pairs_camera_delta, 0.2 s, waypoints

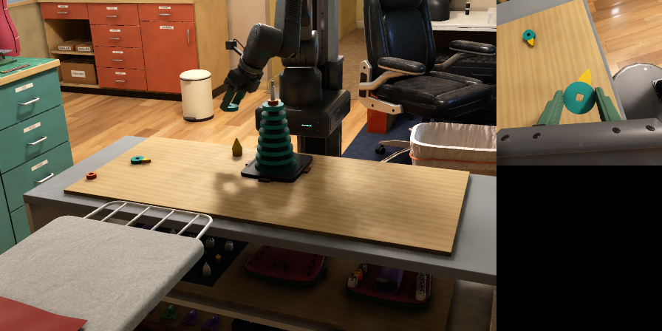R -52 -176 1708, -42 70 57, 57 -29 77, 47. Base. Camera 662, -5 -92 -38

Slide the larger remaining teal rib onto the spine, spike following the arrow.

position x=+52 y=-66 z=-83 rotation rx=+1.4 ry=+26.6 rz=+8.3 grip=-10 | base forward=+1 left=+0 turn_left=+0.0
